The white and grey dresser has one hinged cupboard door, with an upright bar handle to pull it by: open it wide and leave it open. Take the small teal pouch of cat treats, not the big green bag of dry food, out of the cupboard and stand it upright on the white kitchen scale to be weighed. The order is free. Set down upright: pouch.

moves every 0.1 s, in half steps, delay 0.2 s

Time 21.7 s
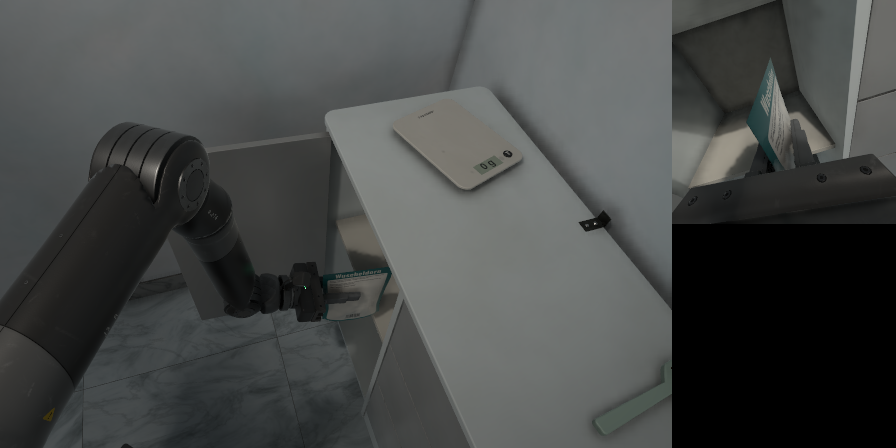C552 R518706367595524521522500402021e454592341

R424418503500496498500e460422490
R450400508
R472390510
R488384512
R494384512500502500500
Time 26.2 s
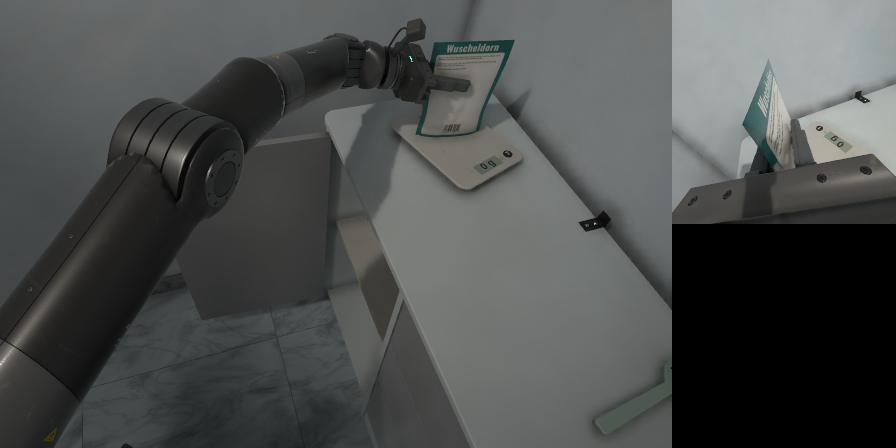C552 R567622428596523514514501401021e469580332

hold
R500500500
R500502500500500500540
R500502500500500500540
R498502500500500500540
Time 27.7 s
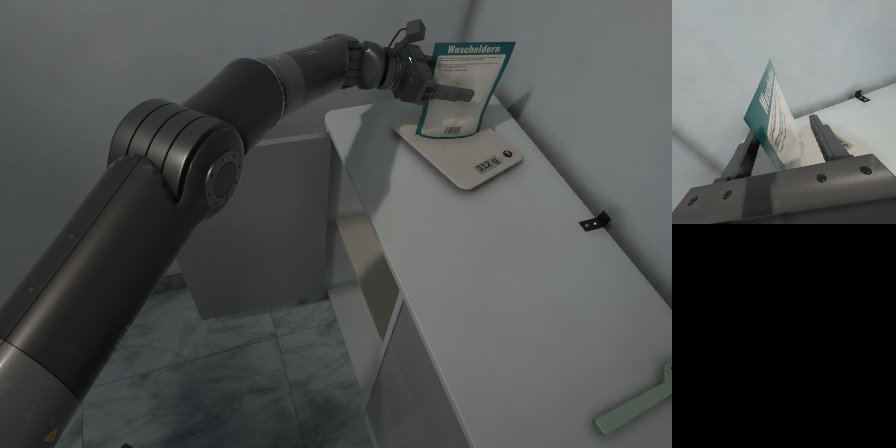C552 R567622428596524514514501401070e469580333

R456490494
R440488492500500500510
R424484489
R412484487500500500507
R406482487
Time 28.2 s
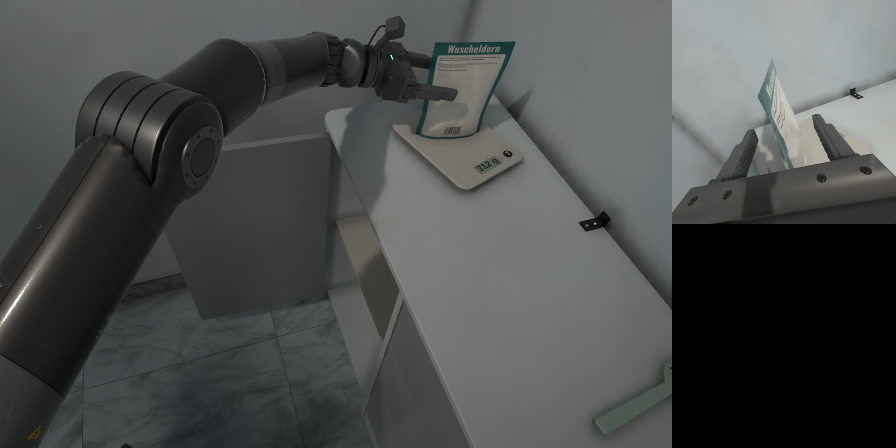C552 R555620426596523514514501401080e463569331

R408482487500502500503
R416484489
R430486489e472466490
R450490492
R468494496
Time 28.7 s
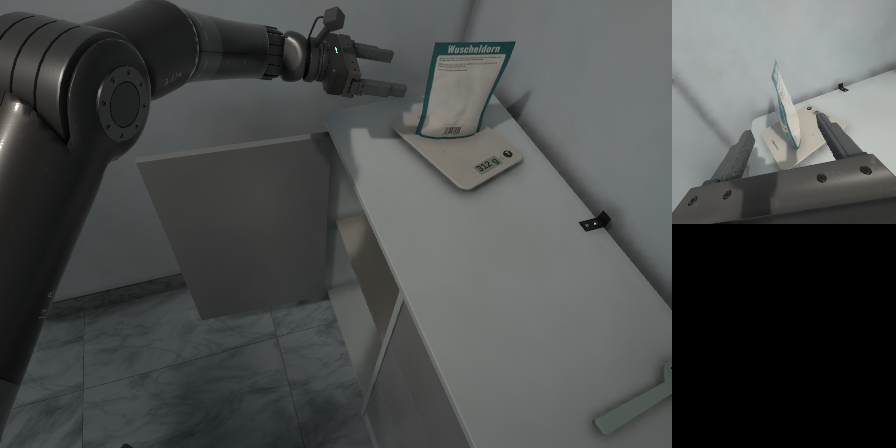C552 R532615423596523514514501401088e451556328

R484498498
hold
hold
hold
hold
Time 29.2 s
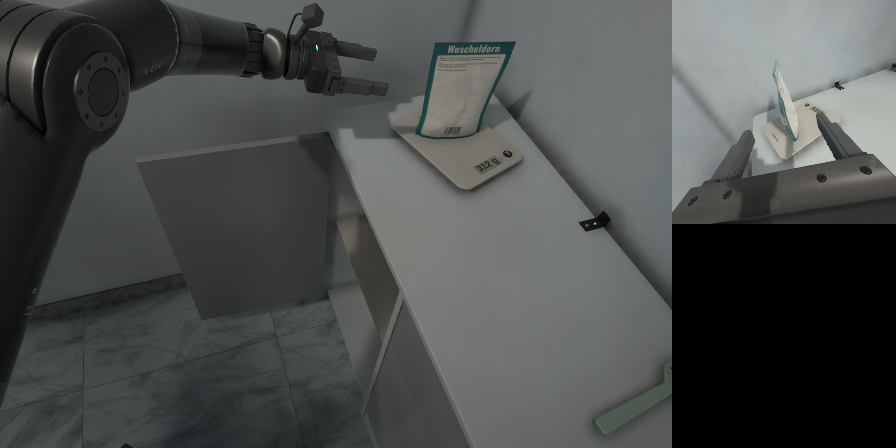C552 R528615422596523514514501401088e449554328

R500498500
hold
hold
hold
hold
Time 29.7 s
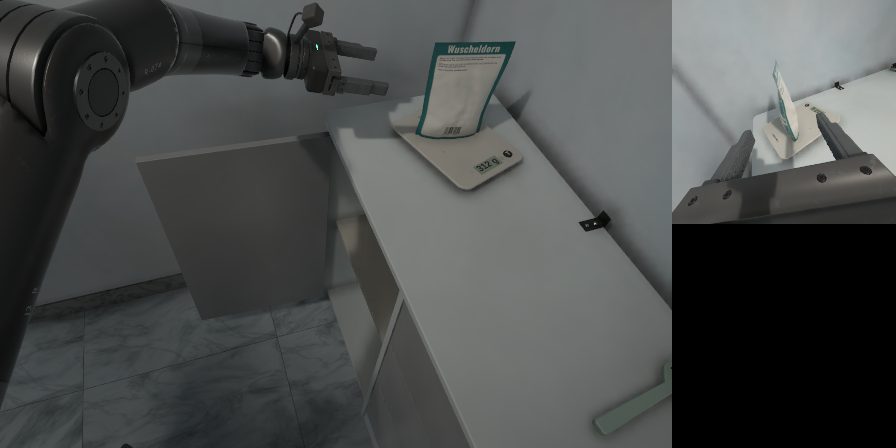C552 R528615422596523514514501401088e449554328

hold
hold
hold
hold
hold
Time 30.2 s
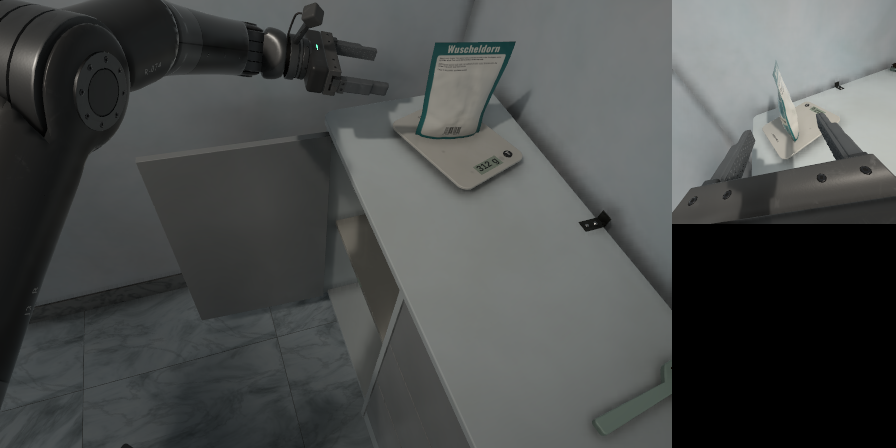C552 R528615422596523514514501401088e449554328

hold
hold
hold
hold
hold
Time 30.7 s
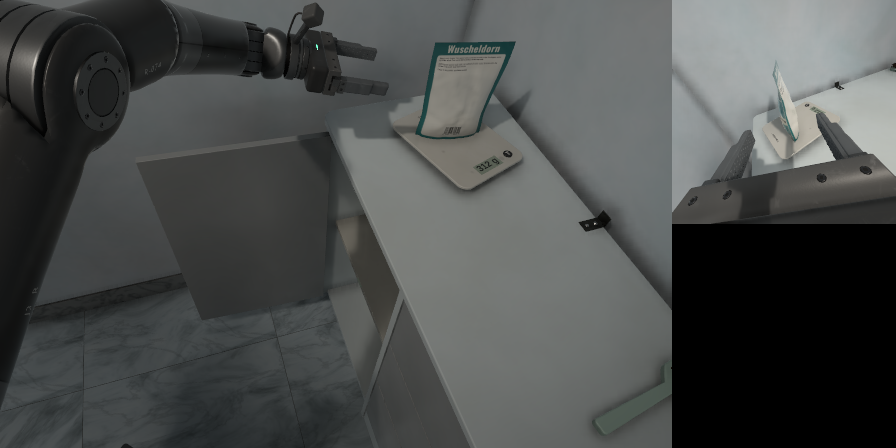C552 R528615422596523514514501401088e449554328

done
